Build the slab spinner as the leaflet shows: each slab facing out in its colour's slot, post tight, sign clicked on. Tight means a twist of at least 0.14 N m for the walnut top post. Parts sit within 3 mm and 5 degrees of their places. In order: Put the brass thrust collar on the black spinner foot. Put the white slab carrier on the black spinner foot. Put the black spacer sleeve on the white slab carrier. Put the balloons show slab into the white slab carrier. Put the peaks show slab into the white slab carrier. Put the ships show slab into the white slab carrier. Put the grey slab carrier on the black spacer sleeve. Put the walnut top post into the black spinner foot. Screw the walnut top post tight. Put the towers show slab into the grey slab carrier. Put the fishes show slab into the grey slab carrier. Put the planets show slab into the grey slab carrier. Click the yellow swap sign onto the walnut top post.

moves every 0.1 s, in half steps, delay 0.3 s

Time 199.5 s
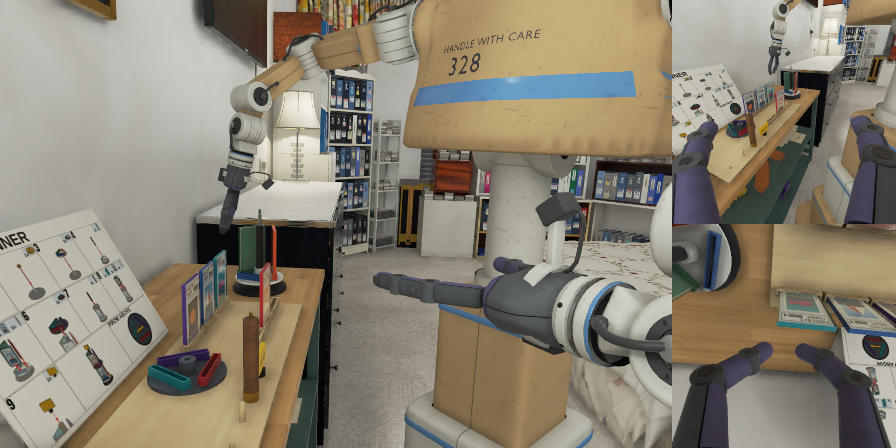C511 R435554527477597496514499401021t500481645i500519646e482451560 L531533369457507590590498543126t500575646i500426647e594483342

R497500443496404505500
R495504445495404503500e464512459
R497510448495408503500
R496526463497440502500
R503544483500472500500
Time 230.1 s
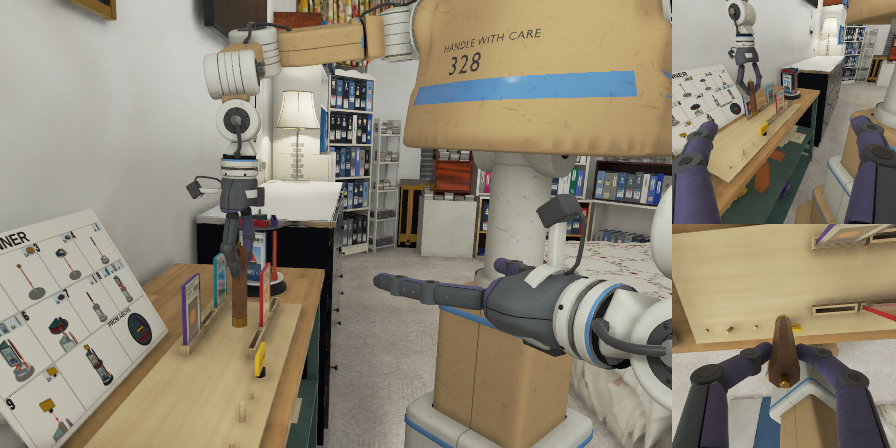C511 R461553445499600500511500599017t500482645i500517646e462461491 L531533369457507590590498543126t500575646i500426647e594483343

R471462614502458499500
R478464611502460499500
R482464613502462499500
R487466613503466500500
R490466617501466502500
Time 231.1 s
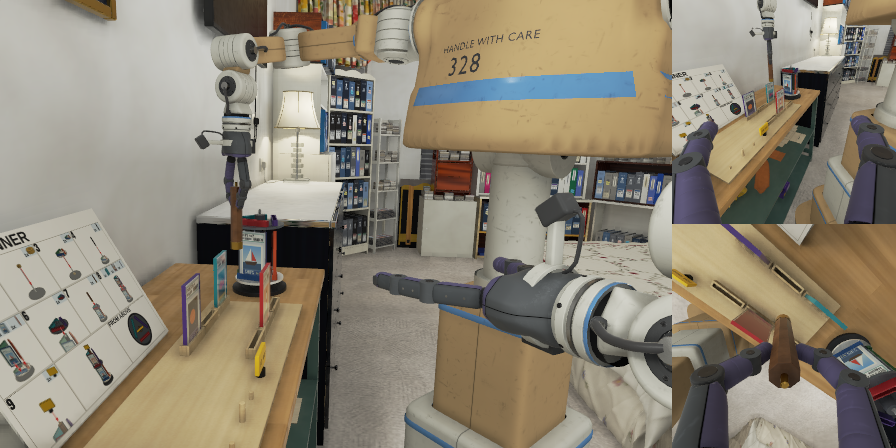C511 R448535506499600499442501581017t500482645i500517646e472449548 L531533369457507590590498543126t500575646i500426647e594483343

R501490522500496500500
R503490525500496500500
R505490524501496502500
R502490520501496502500
R502490520500496500500
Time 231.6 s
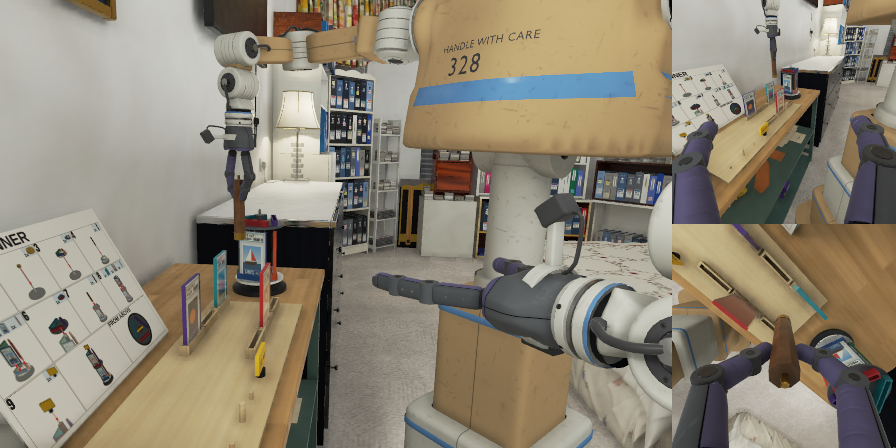C511 R447532515500600499436501577017t500482645i500517646e477449555 L531533369457507590590498543126t500575646i500426647e594483343

R502490520500494500500
R502490523e507494507
R502490520e505490504 Le496500501
R503490518e503492505
R504490517e506496505
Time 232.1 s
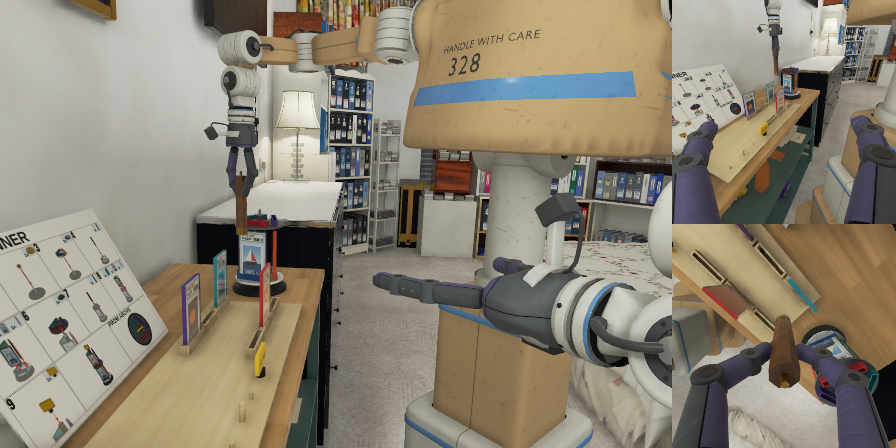C511 R447531521499600499433500574017t500482645i500517646e481449559 L531533369457507590590498543126t500575646i500426647e594483343

R502490513e503496505
R503492515e503496505
R503492515e505494504
R503492515e504494502
R504492517e504492502 Le494500502
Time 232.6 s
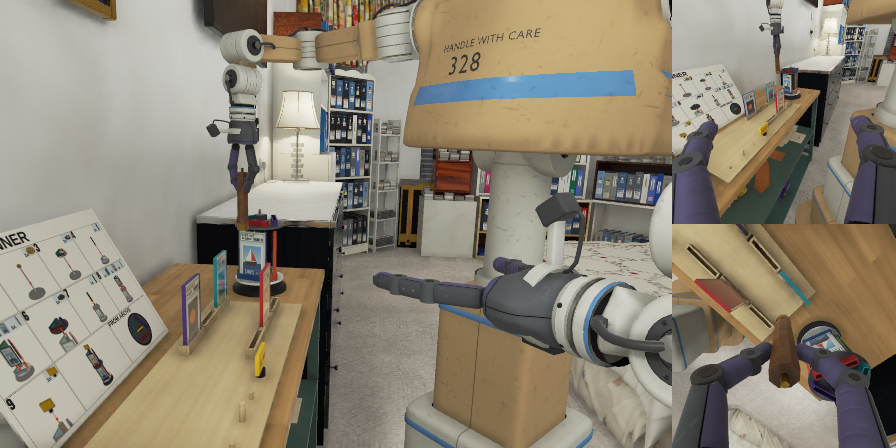C511 R446529525499600499433500574017t500482645i500517646e483448561 L531533369457507590590498543126t500575646i500426647e594483343

R506494518e505482504 Le497502500
R507494520500502500500e507468503 Le496502501
R503490515500500500500e502454496
R502488513e500454493
R503490515e497460490
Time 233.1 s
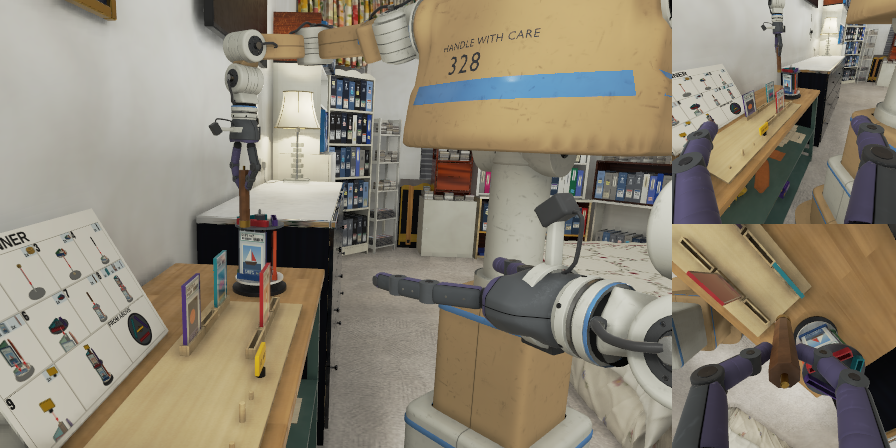C511 R447528530499600499433500574017t500482645i500517646e485444563 L531533369457507590590498543126t500575646i500426647e594483343

R503490518e500460490
R505480548500506500500e515440494
R508466587500516500500e530420494
R510456611498530501500e540428498 Le502500499
R511454612500540503500
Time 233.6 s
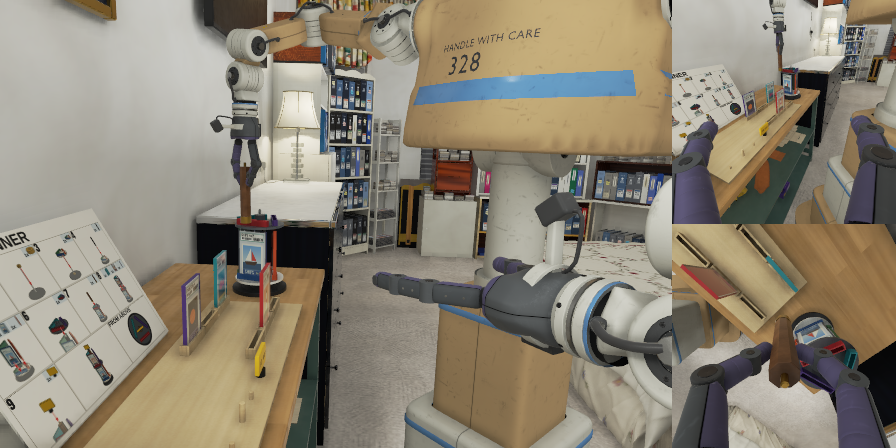C511 R446526535500600500433500574017t500482645i500517646e486432561 L531533369457507590590498543126t500575646i500426647e593483343

R512464607501542502500
R511476595500540500500
R508500566500528500500e499498498
R506526530503512500500e486510498
R506526508503504500500e487514499
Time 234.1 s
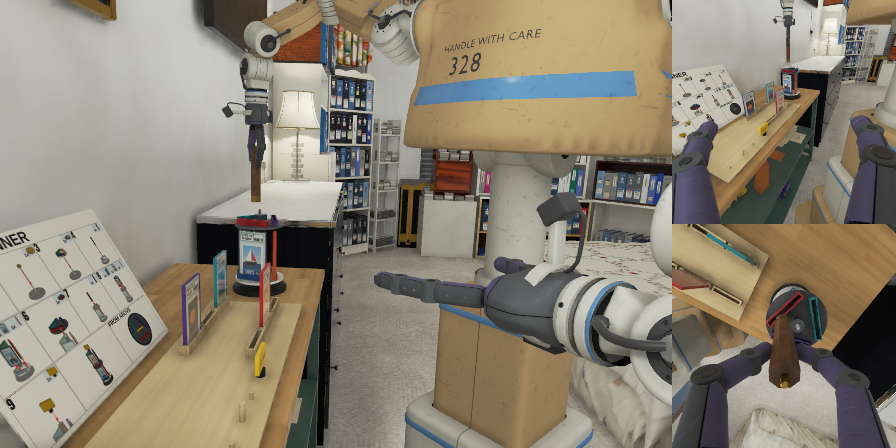C511 R448517563499600499460500591017t500482645i500517646e496417562 L531533369457507590590498543126t500575646i500426647e594483343

hold
hold
hold
hold
hold
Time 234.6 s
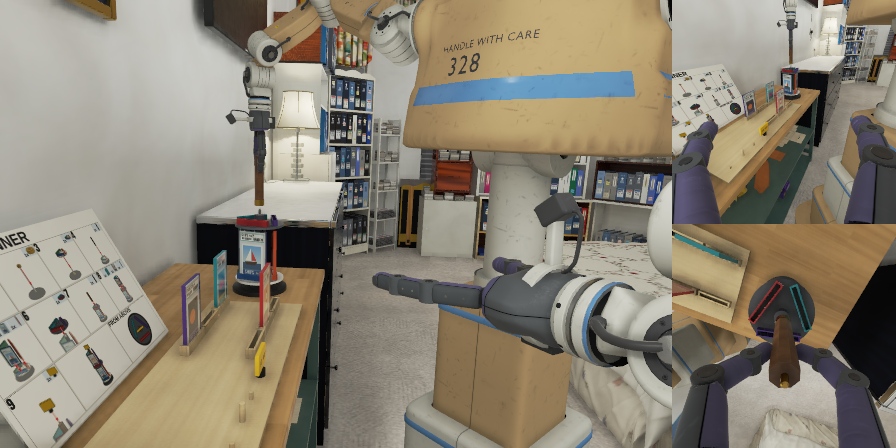C511 R449521570499600500469500595017t500482645i500517646e496418562 L531533369457507590590498543126t500575646i500426647e594483343

R503498498
R505498497
R505496497
hold
hold
R504504499502498499500
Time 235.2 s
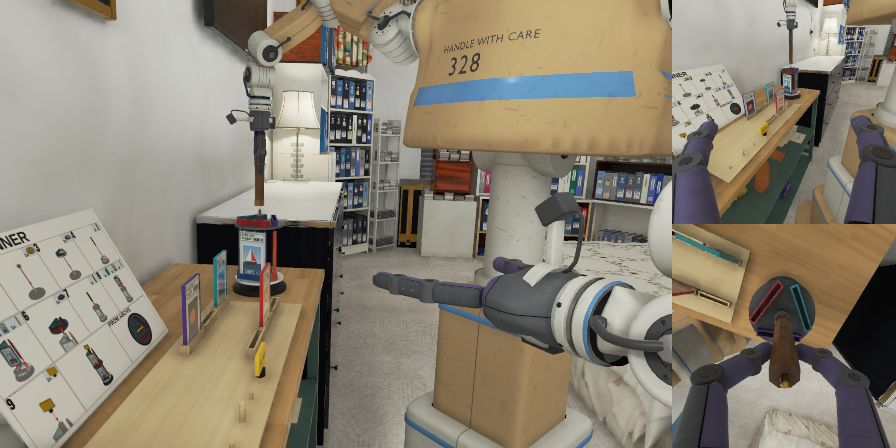C511 R449521569499600500468500595017t500482645i500517646e496418562 L531533369457507590590498543126t500575646i500426647e594483343

R505510497
R504512495502500499500
R503512498
R503512500
R504510502
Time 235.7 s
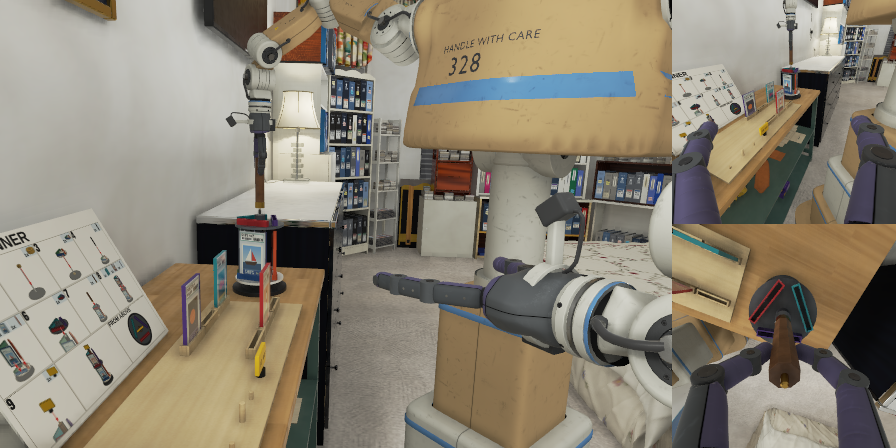C511 R449523569500600501468499595017t500482645i500517646e495419562 L531533369457507590590498543126t500575646i500426647e594483343

R506504501
hold
hold
hold
R503498500500526500500
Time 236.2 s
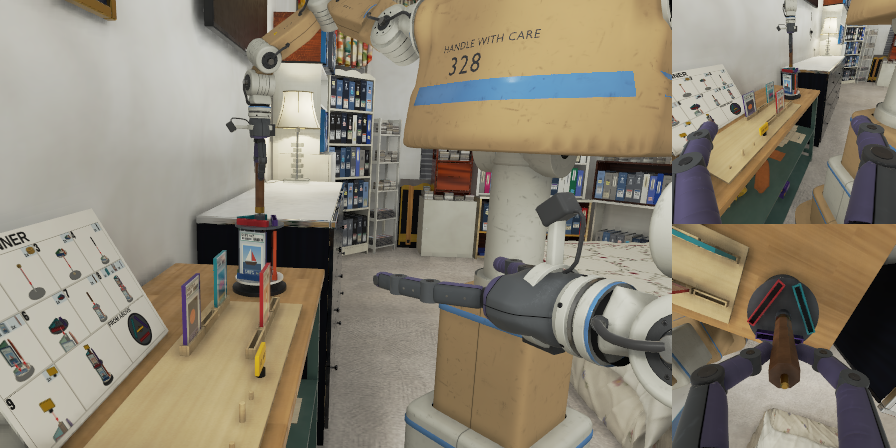C511 R449526569500600501468499595017t500483645i500517646e494421563 L531533369457507590590498543126t500575646i500426647e594483343

R503498500500556500500
R503500500500582500500
R503500500501602502500
R504500502501614502500
R502500503500618500500
R502500503500616500500e501528512
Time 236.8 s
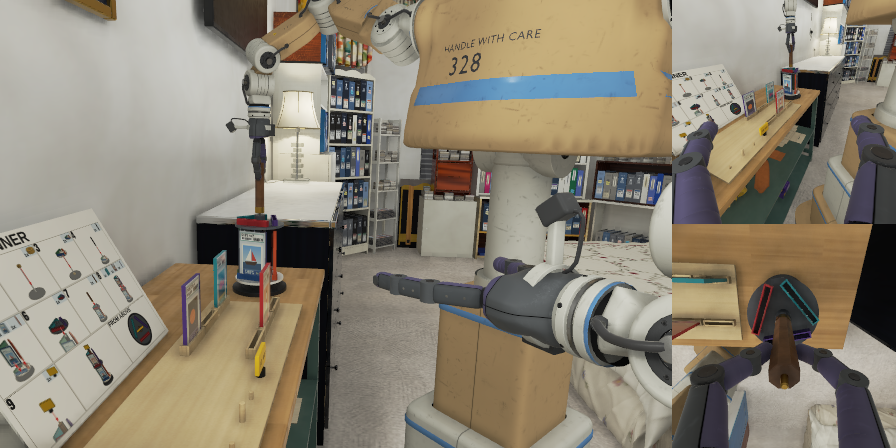C511 R449526569501600501514499599017t500483645i500517646e494422564 L531533369457507590590498543126t500575646i500426647e594483343

R504500502500616500500
R504500502500616500500
R504500502500614500500
R505500504500614500500
R505500504502616499500
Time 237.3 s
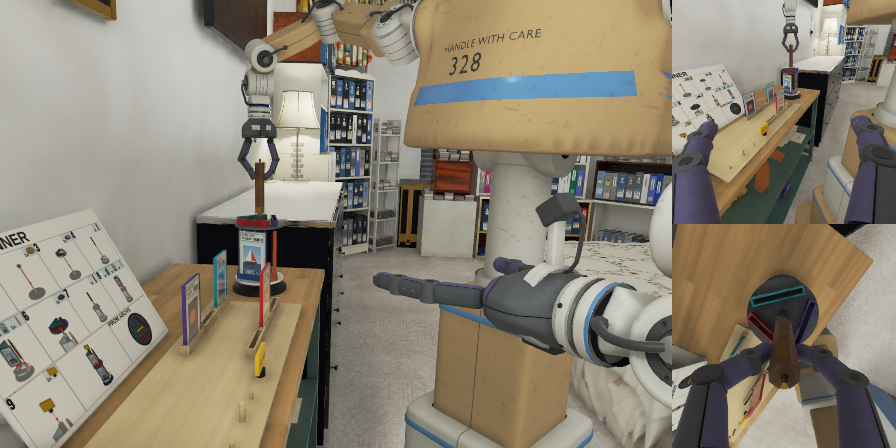C511 R449526569501600500594499534017t500483645i500517646e496428567 L531533369457507590590498543126t500575646i500426647e594483343

R507500503502616499500
R507500503500614500500e507522510
R506500501500616500500
R506500501500616500500
R506500501500616500500
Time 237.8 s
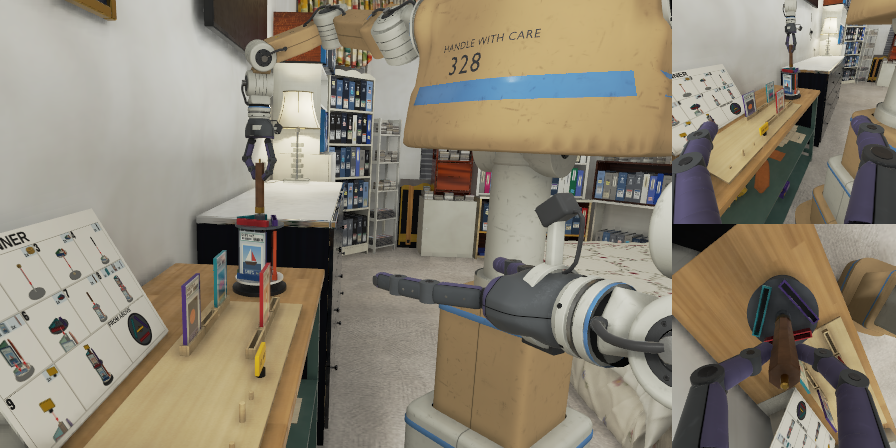C511 R449526569501600499576499435017t500483645i500517646e497431569 L531533369457507590590498543126t500575646i500426647e594483343

R507500500500614500500
R507500500500616500500
R506500501499614498500
R504498499499616498500e496500498
R506500498500614500500
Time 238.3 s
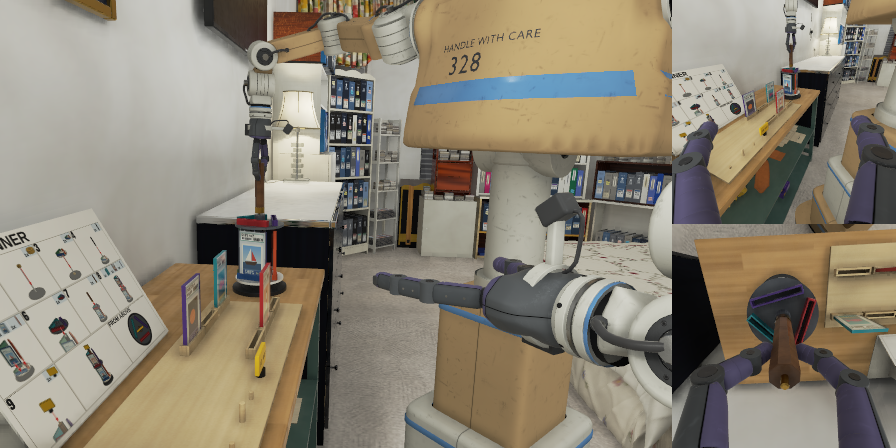C511 R449526569499600499478498403017t500483645i500517646e500435571 L531533369457507590590498543126t500575646i500426647e594483343

R504500499500614500500e496500498
R504498499500616500500
R503500498500614500500e492498496
R503500498500612500500
R502500499500616500500
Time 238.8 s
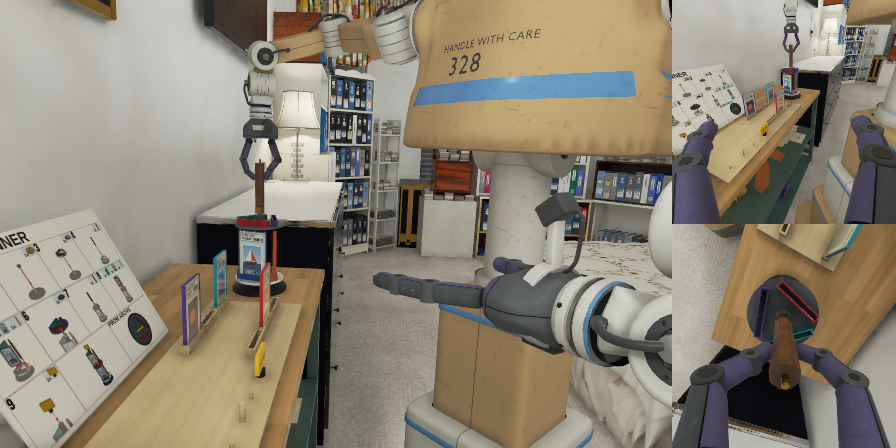C511 R449526569498600500404498474017t500483644i500517646e500436571 L531533369457507590590498543126t500575646i500426647e594483343

R502500499500610500500
R503500500500594500500
R503500500500570500500
R502498499500538500500
hold
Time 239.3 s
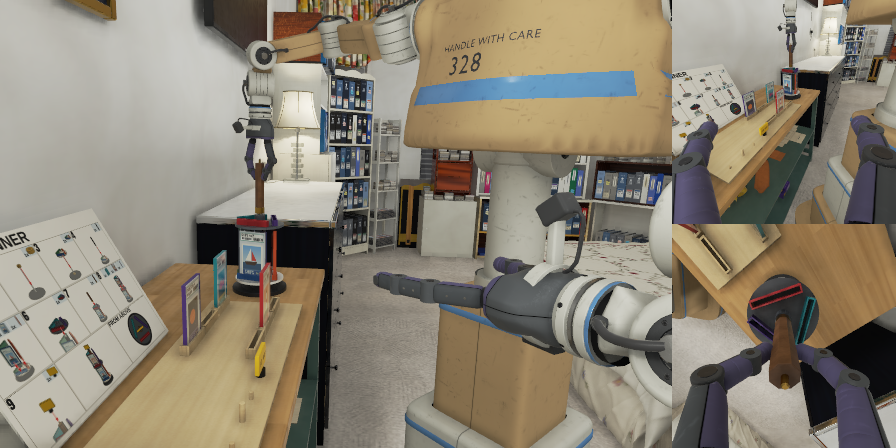C511 R449526569499600501429499570017t500483645i500517646e500437571 L531533369457507590590498543126t500575646i500426647e594483343

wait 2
R503500500t500516493i500475489
Rt500499500i500499500
Rt500498500i500502500
Rt500496500i500504500
Rt500494500i500507500
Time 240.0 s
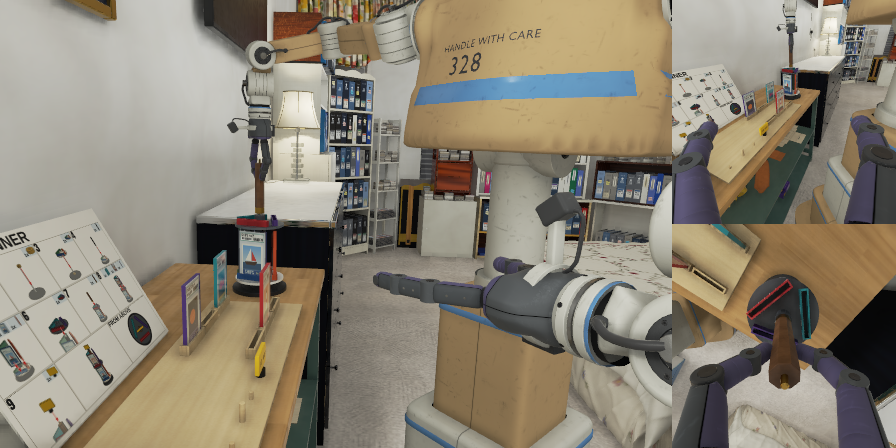C511 R449526569500600501448499585018t500482645i500517646e499438571 L531533369457507590590498543126t500575646i500426647e594483343

Rt500493501i500508500
Rt500496501i500505501
hold
R504496499500486500500
R504494499497460500500
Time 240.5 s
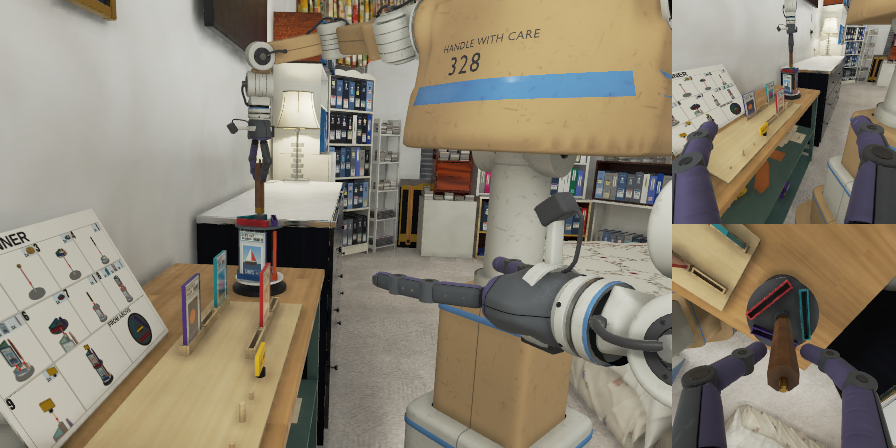C511 R449527569500600501447499585034t500474645i500525646e499438571 L531533369457507590590498543126t500575646i500426647e594483343

R504494499497432500500
R503494500499404498500
R503496500500388500500
R504498499500384500500
R504496499500384500500
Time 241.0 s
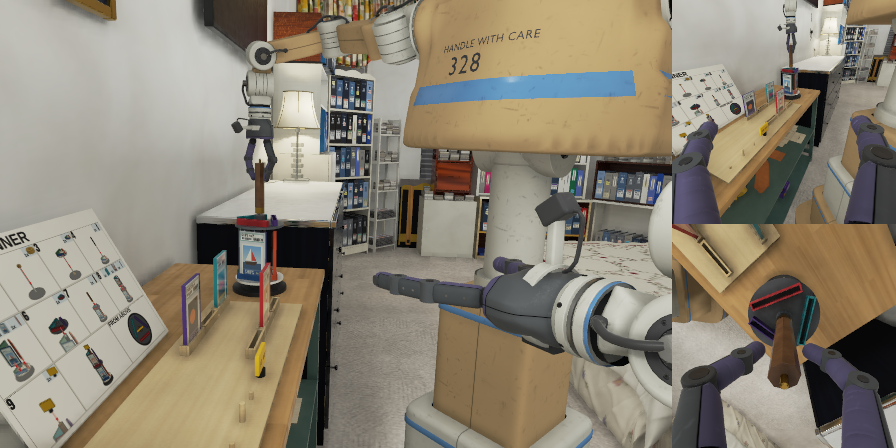C511 R449526569500600500420500559036t500473646i500526647e499437571 L531533369457507590590498543126t500575646i500426647e594483343

R503496500500384500500
R503496500500382500500
R504498499500384500500
R504498499500384500500
R503496500500382500500
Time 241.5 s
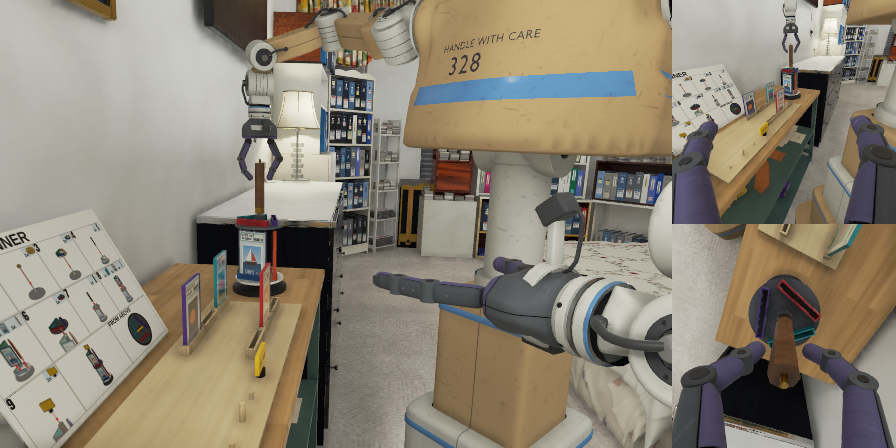C511 R449526569500600500410500456036t500474646i500526647e498433570 L531533369457507590590498543126t500575646i500426647e594483343

R503496500500386500500
R504496499500382500500e495488493
R504496499500382500500
R504496499500384500500
R503498500500384500500
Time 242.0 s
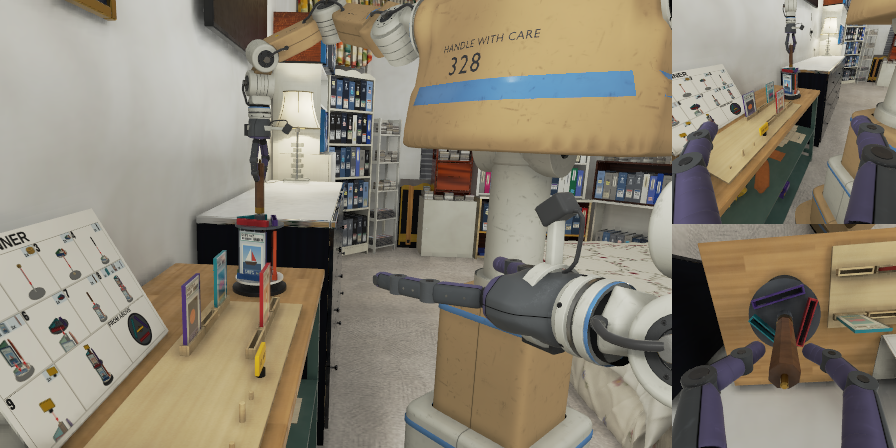C511 R449527569500600501498501400036t500474646i500526647e497428567 L531533369457507590590498543126t500575646i500426647e594483343

R503496500500382500500
R504496499500384500500
R504496499500382500500
R503496500498382501500
R503496500498384501500
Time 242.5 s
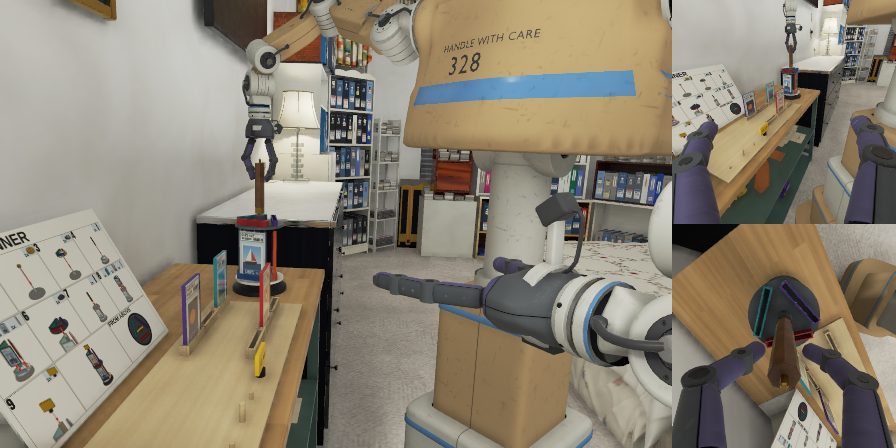C511 R449526569500600500588500452036t500474646i500526647e495423565 L531533369457507590590498543126t500575646i500426647e594483343

R504498499500386500500
R504498499500382500500
R503496500500382500500e490490485
R503496500498382501500
R504496499498384501500
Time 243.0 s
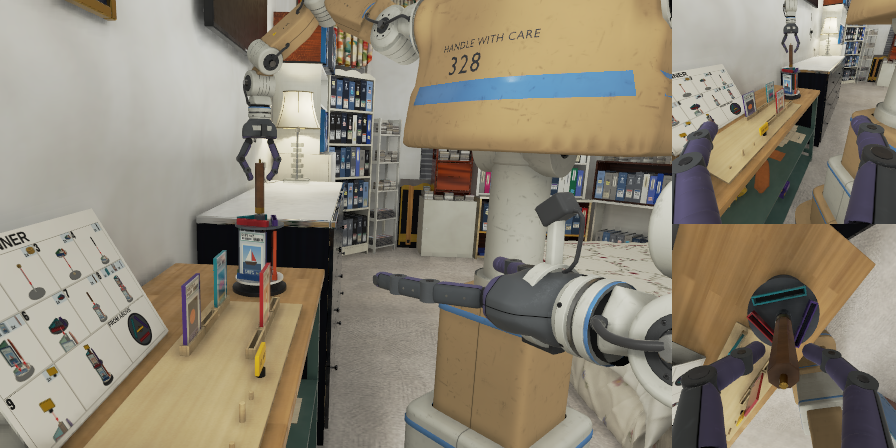C511 R449527569501600500583500556036t500474646i500526647e492418560 L531533369457507590590498543126t500575646i500426647e594483343

R504496499498382501500
R503496500500384500500
R503496500500386500500
R503496500498394501500e467488457
R501496502500414503500e441492424
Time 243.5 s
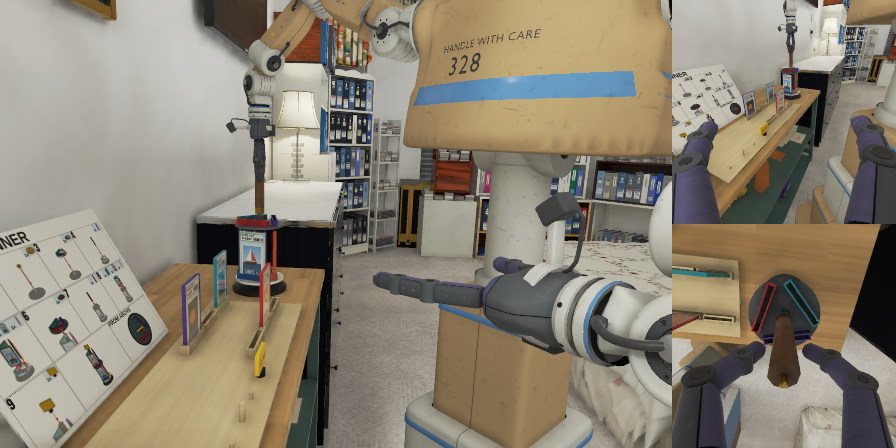C511 R449526569500600500487500599036t500474646i500526647e489415555 L531533369457507590590498543126t500575646i500426647e594483343

R504498502501428502500e420512398
R504496499500434500500e416548395
R503496500498436501500e422580408
R502496499497442500500e436602428
R502496499497464500500e464576464
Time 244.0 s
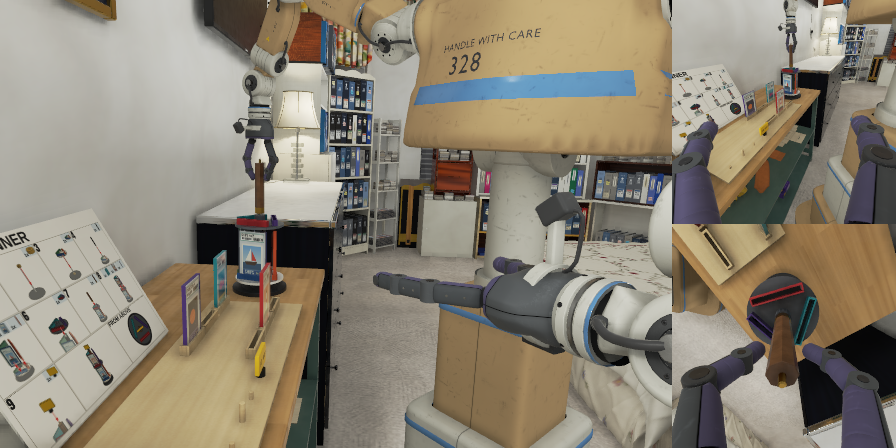C511 R449527569500600501417500555036t500474646i500526647e476413538 L531533369457507590590498543126t500575646i500426647e594483343

R504498499496488501500
hold
hold
hold
R502496499
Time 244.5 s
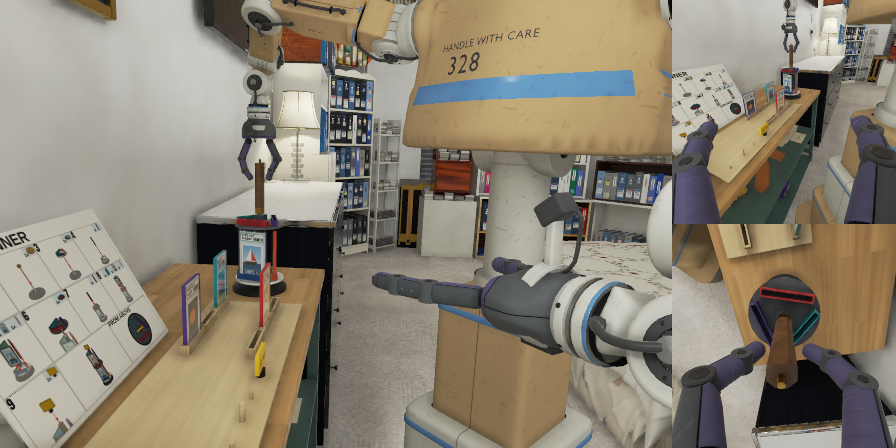C511 R449526569501600500403501523036t500474646i500526647e463431523 L531533369457507590590498543126t500575646i500426647e594483343

Rt500504500i500494499
hold
Rt500504500i500495500
Rt500504500i500496500
Rt500504500i500496500
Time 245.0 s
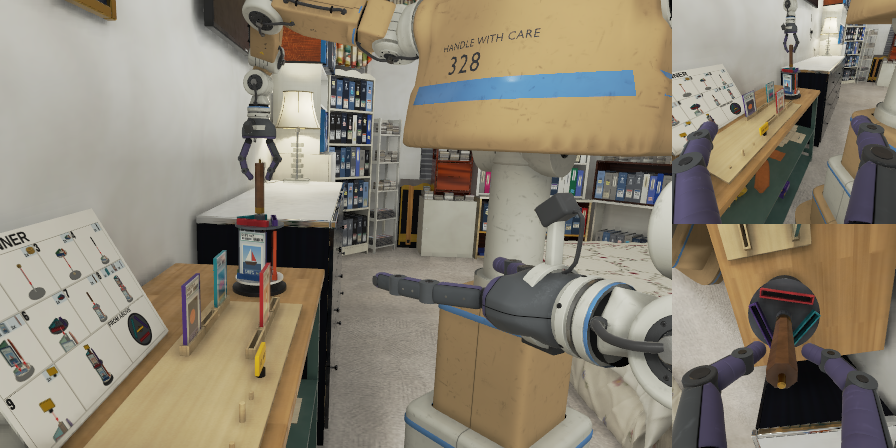C511 R449526569501600500403501523031t500475646i500524647e463431523 L531533369457507590590498543126t500575646i500426647e594483343

Rt500504500i500495500
Rt500499500i500495500
Rt500510496i500485494
Rt500523490i500468483
Rt500534482i500457470
R506496501501512502500t500532482i500458471
R506496501501536502500t500532482i500457471e510472507
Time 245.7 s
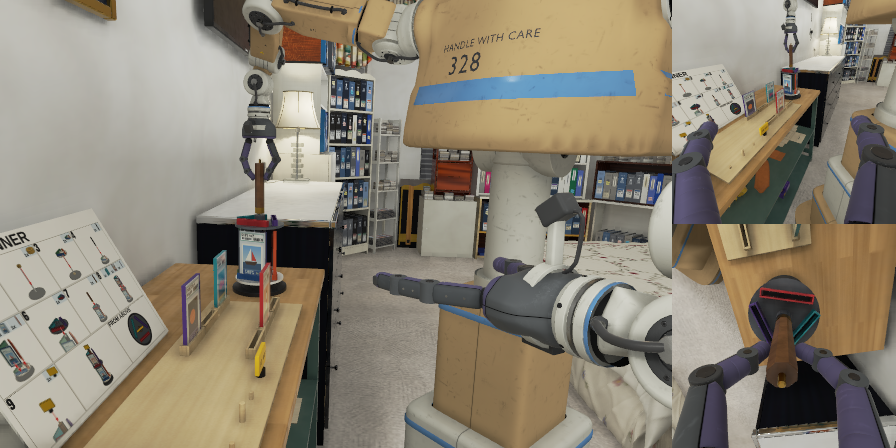C511 R449526569501600500403501523021t500479646i500517647e463431523 L531533369457507590590498543126t500575646i500426647e594483343

R504496499500564500500e522450524
R504496499500590500500t500531483e524452527
R504496499500606500500
R504496499500612500500
R504496499500614500500
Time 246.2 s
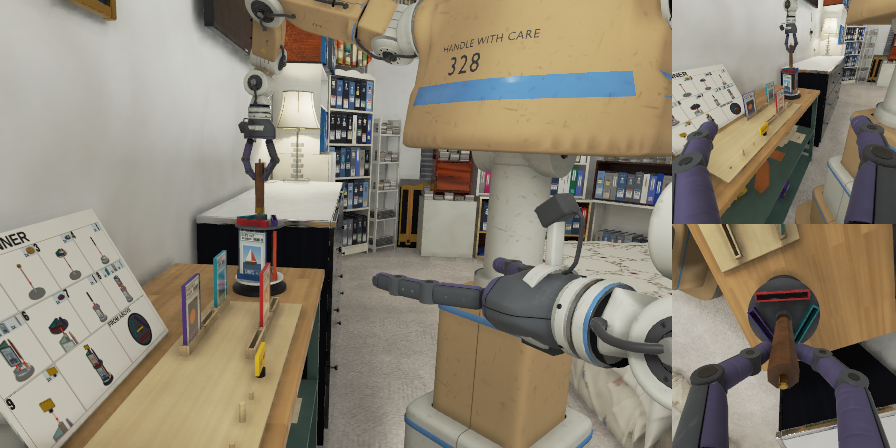C511 R449527569500600500412500548017t500482645i500516646e465425526 L531533369457507590590498543126t500575646i500426647e594483343

R504496499500612500500
R504496499500614500500
R504496499500612500500
R503496500502614499500
R503496500502612499500e512490514
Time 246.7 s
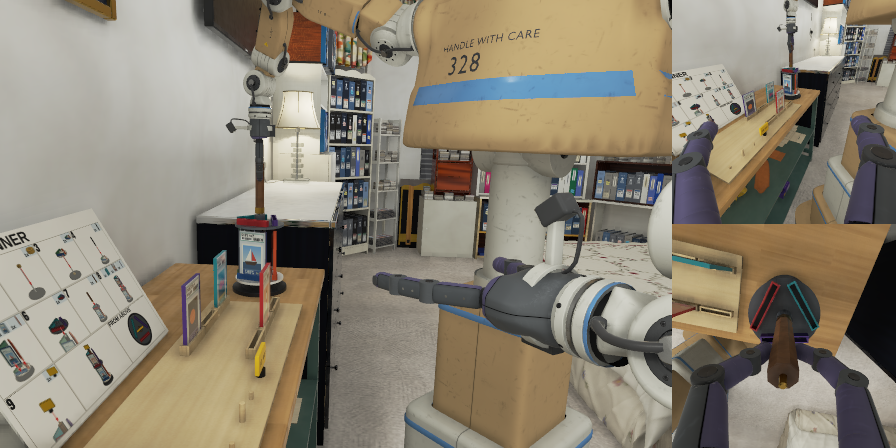C511 R449527569500600499497501600017t500482645i500516646e471418532 L531533369457507590590498543126t500575646i500426647e594483343

R503496500501612502500
R503496500501610502500
R503496500500614500500
R503496500500612500500
R503496500500614500500e516496518
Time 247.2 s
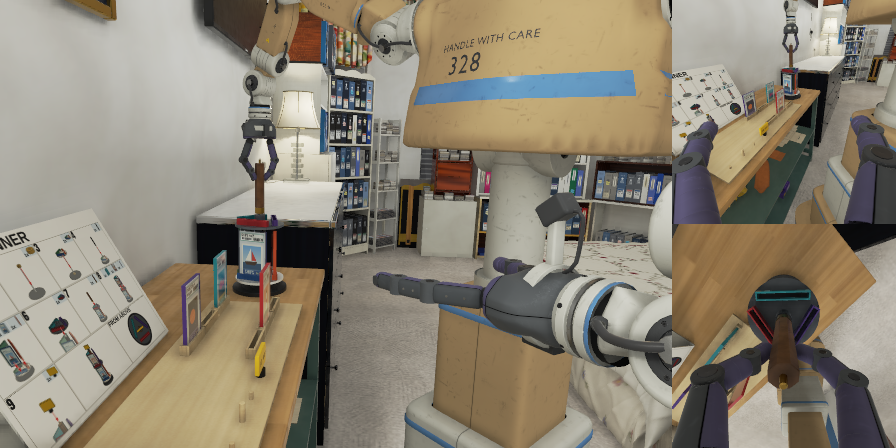C511 R449527569500600500585500552017t500482645i500516646e475414538 L531533369457507590590498543126t500575646i500426647e594483343

R503496500500614500500
R503496500500614500500
R503496500500612500500
R503496500502614499500
R503496500502612499500
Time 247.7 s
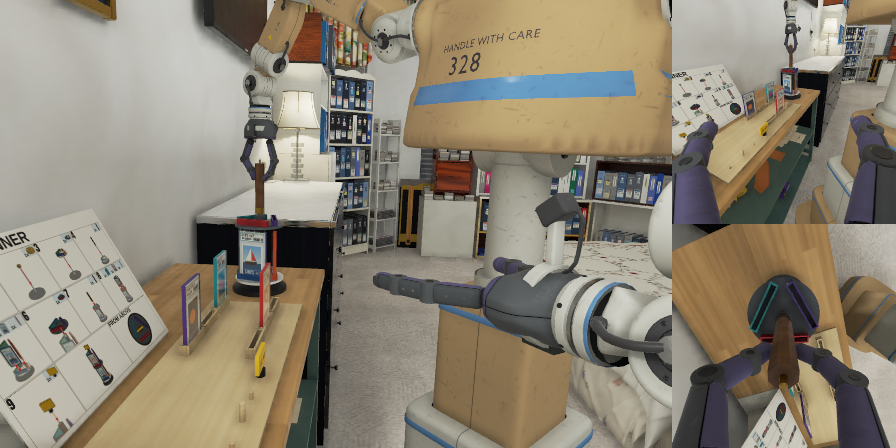C511 R449527569500600500587500450017t500482645i500516646e480412544 L531533369457507590590498543126t500575646i500426647e594483343

R504496502501614502500e513506518
R504496502501612502500
R504496502500612500500
R504496502500612500500
R506496501500612500500
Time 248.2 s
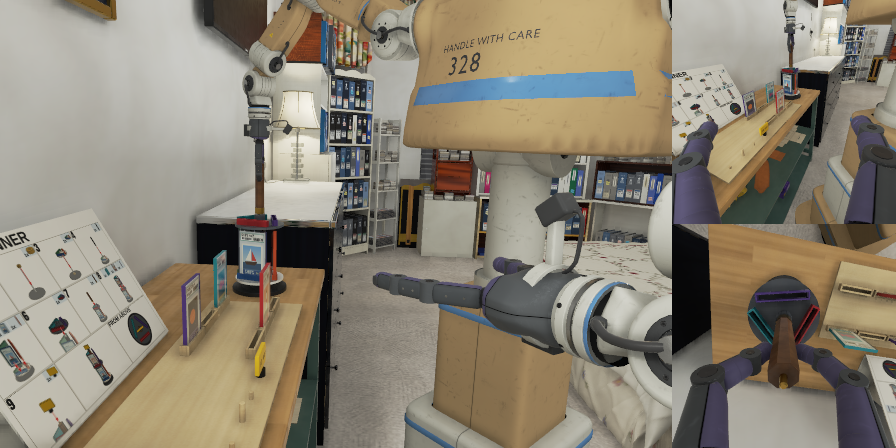C511 R449527569500600500500500400017t500482645i500517646e486413551 L531533369457507590590498543126t500575646i500426647e594483343

R506496501500612500500
R506496501500612500500e506514515
R504496499500614500500
R504496499500604500500
R504496499500582500500
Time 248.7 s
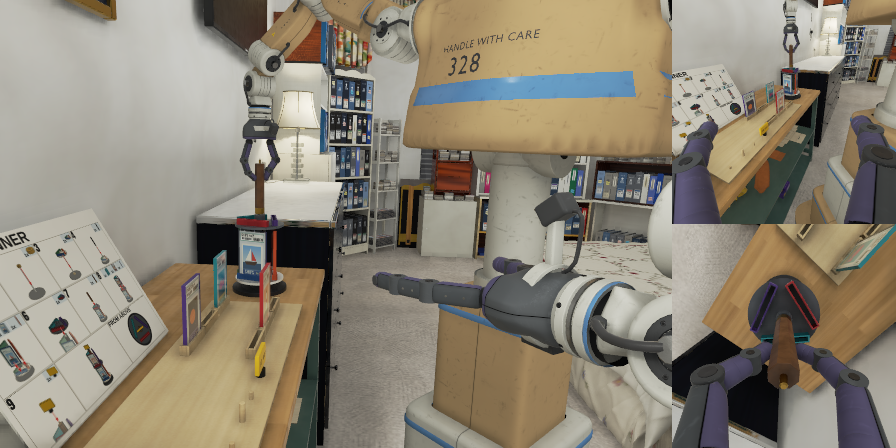C511 R449527569500600500413500451017t500482645i500517646e490416557 L531533369457507590590498543126t500575646i500426647e594483343

R504496499500556500500
R504496499500526500500
hold
R504496499500500500500
hold
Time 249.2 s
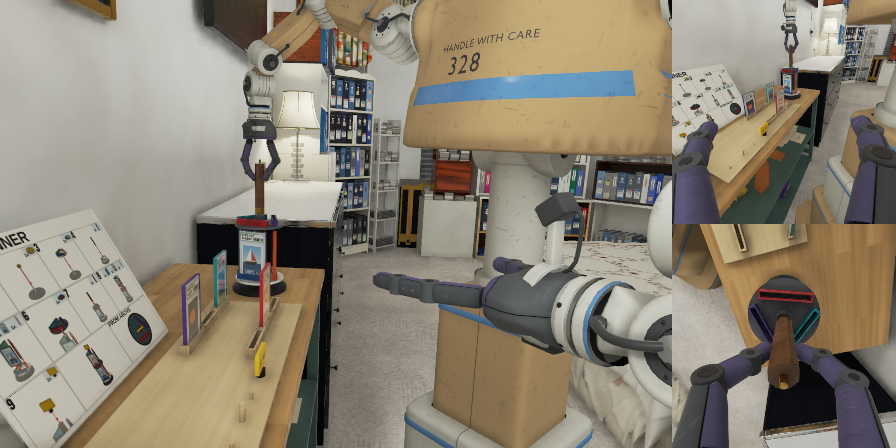C511 R449527569500600500406500533017t500482645i500516646e493419561 L531533369457507590590498543126t500575646i500426647e594483343

hold
Rt500518492i500473487
Rt500502499i500497499
Rt500498500i500502500
Rt500496500i500503500
Rt500493500i500507500
Rt500493501i500507500
Rt500496501
Ri500502500
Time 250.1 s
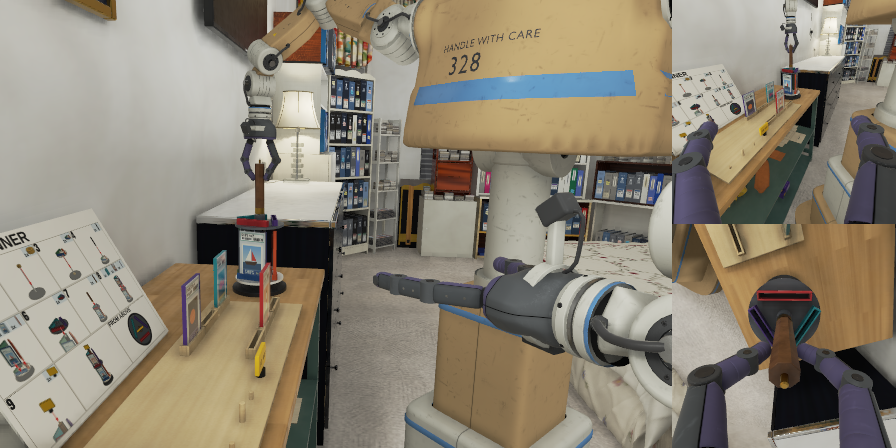C511 R449527569500600500406500535024t500479645i500520646e493419561 L531533369457507590590498543126t500575646i500426647e594483343

R503496500500488500500
R503496500500464500500
R503496500500438500500
R504498499500412500500
R504498499500394500500e484484477
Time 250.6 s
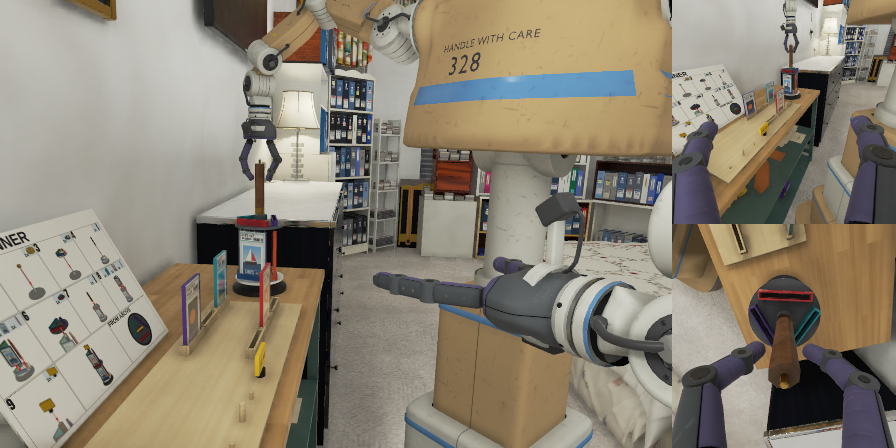C511 R449527569500600500404500528036t500474646i500526646e493419561 L531533369457507590590498543126t500575646i500426647e594483343

R503496500500390500500
R504496499500390500500
R504496499498390501500
R503496500498388501500
R503496500500390500500
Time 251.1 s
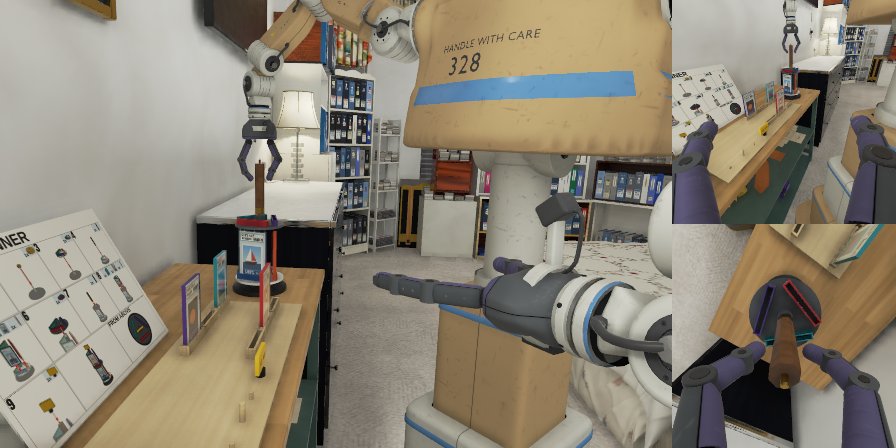C511 R449527569501600500417501444036t500474646i500526646e489416557 L531533369457507590590498543126t500575646i500426647e594483343

R503496500500388500500e477492472
R504496499500388500500
R504496499501390502500
R503496500498390501500
R504496502498388501500
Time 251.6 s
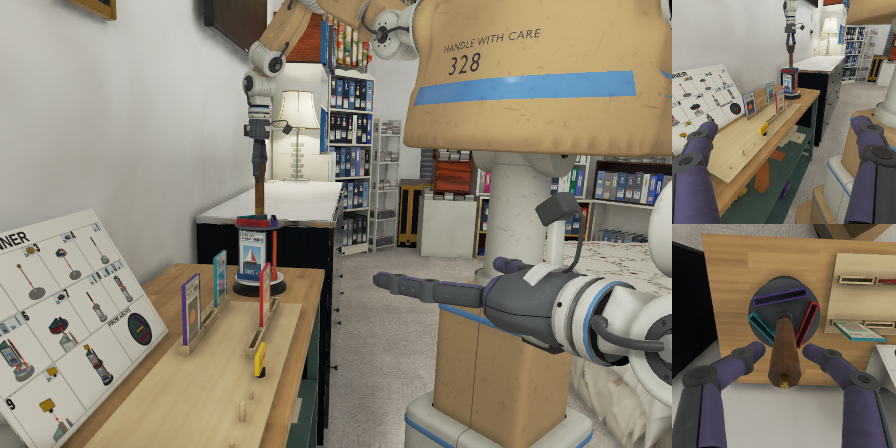C511 R449527569501600500507500400036t500474646i500526646e485413551 L531533369457507590590498543126t500575646i500426647e594483343

R504498499500390500500e477502472
R504498499500392500500
R503496500500390500500
R503496500498392501500
R504496499498392501500
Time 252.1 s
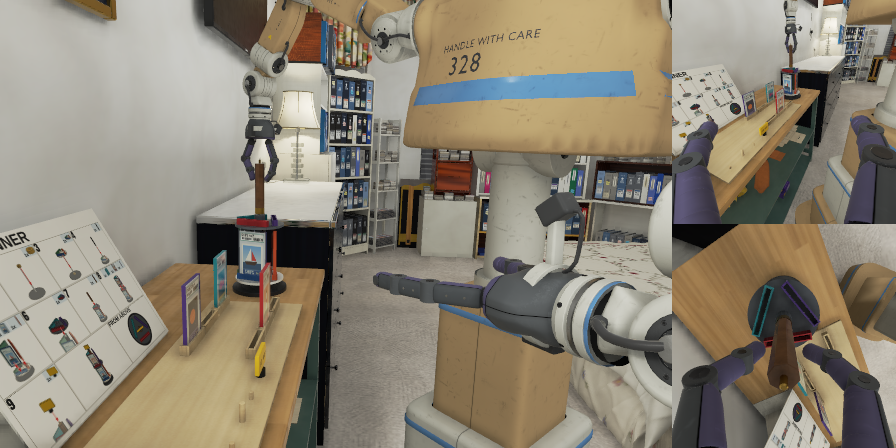C511 R449527569500600500590500456036t500474646i500526646e481412544 L531533369457507590590498543126t500575646i500426647e594483343

R503496500501390502500e479508473
R503496500501390502500
R504496499500390500500
R503496500497390500500
R503496500498388501500e478520476
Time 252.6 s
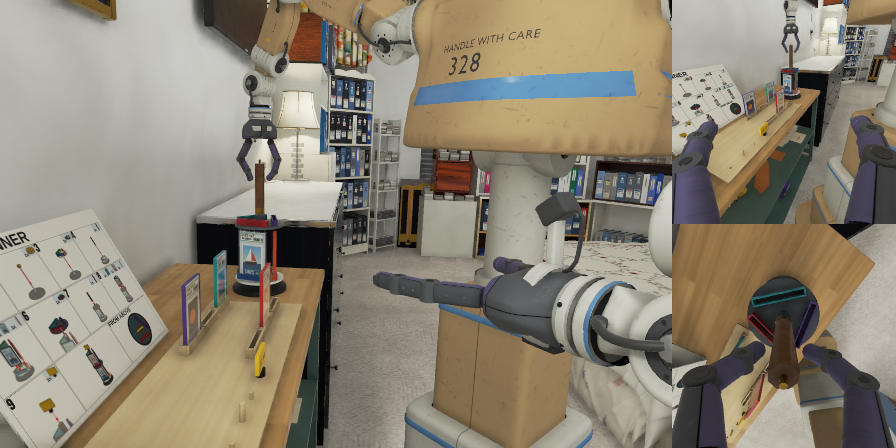C511 R449527569500600501583500555036t500474646i500526646e476414538 L531533369457507590590498543126t500575646i500426647e594483343

R504498499500388500500
R504498499500390500500
R503496500500390500500
R503496500498390501500
R504496499498388501500
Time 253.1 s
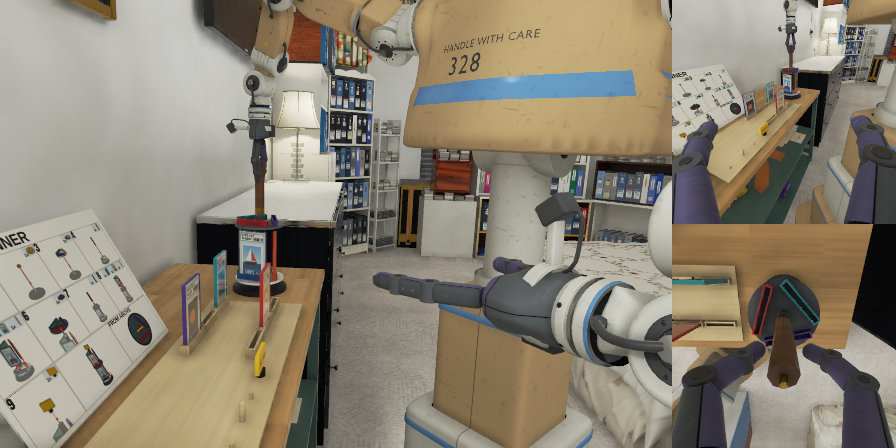C511 R449527569500600500495500600036t500474646i500526646e470418532 L531533369457507590590498543126t500575646i500426647e594483343

R504498499500398500500
R503498500500418500500
R503496500500446500500
R504496499500474500500
R504496499
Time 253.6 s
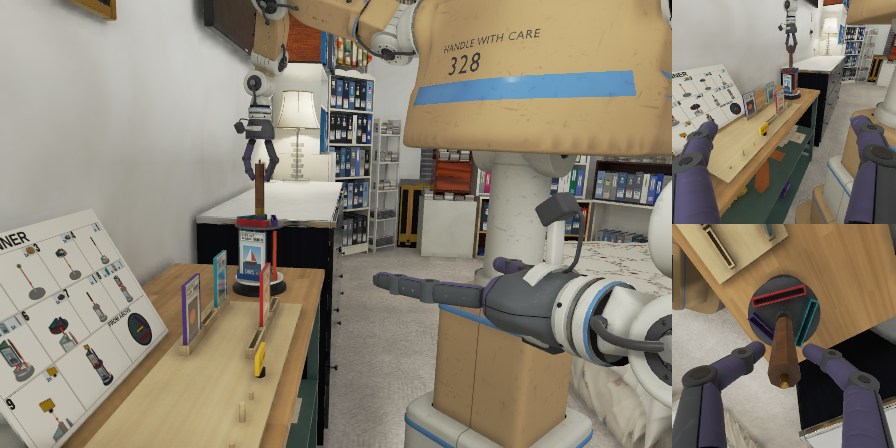C511 R449527569500600500414500551036t500474646i500526646e467422527 L531533369457507590590498543126t500575646i500426647e594483343

hold
hold
Rt500505500i500495500
hold
Rt500505500
Rt500505500i500496500
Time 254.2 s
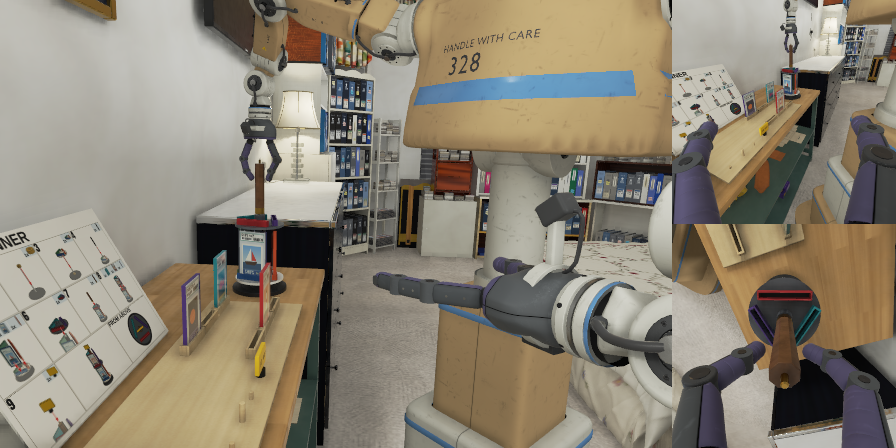C511 R449527569500600500406500535035t500474646i500526646e466424527 L531533369457507590590498543126t500575646i500426647e594483343

Rt500505500i500496500
Rt500505500i500496500
Rt500501500i500499500
Rt500512495i500483493
Rt500524488i500466482
Rt500533481i500455471
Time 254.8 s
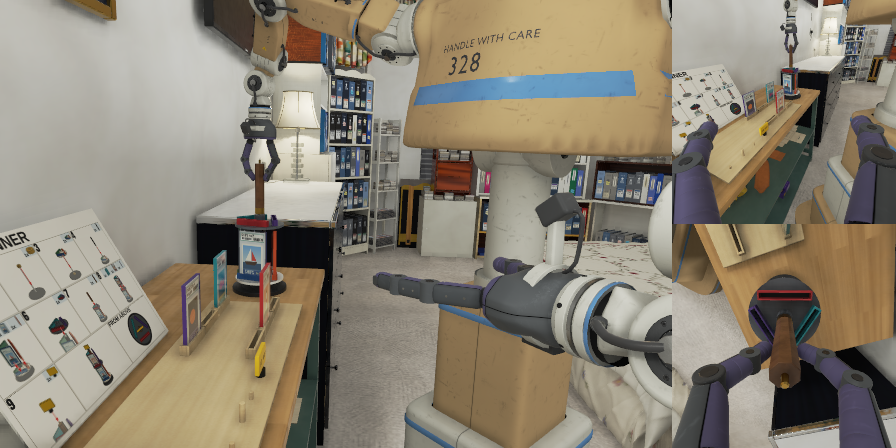C511 R449527569500600500407500536022t500481647i500520647e466424527 L531533369457507590590498543126t500575646i500426647e594483343

R503496500500512500500
R503496500500536500500e501498502
R503496500500564500500
R503496500500590500500
R503496500501606502500
R503496500501612502500
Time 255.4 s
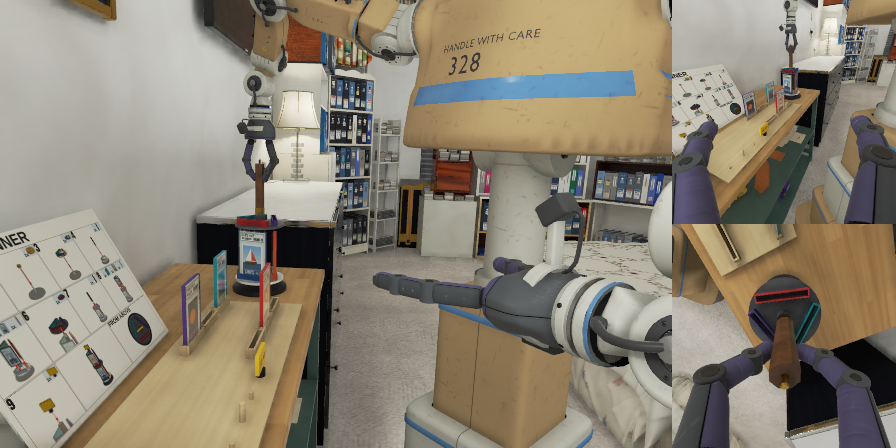C511 R449527569501600500415501552017t500483645i500518646e466424527 L531533369457507590590498543126t500575646i500426647e594483343

R503496500500612500500e513484515
R503496500500614500500
R503496500501610502500
R504496502501614502500
R504496502500612500500
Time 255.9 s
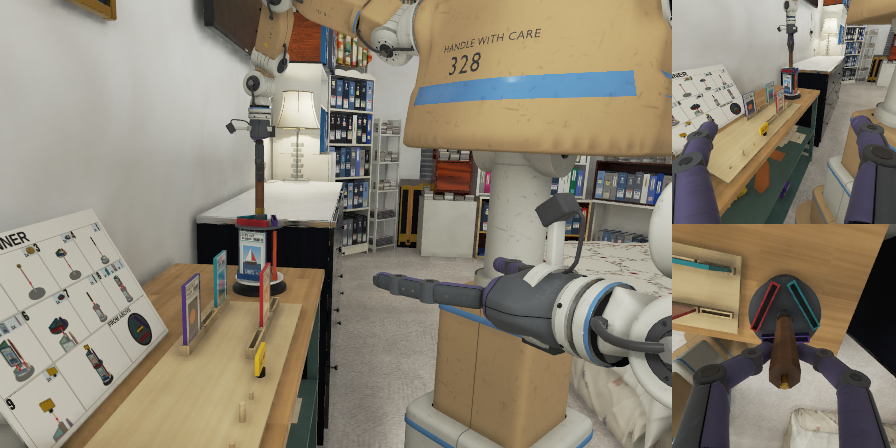C511 R449527569500600499498501600017t500483645i500517645e470418532 L531533369457507590590498543126t500575646i500426647e594483343

R504496502500610500500
R504496502500612500500e513492515
R504496502502612499500
R504496502502612499500
R506496501500614500500
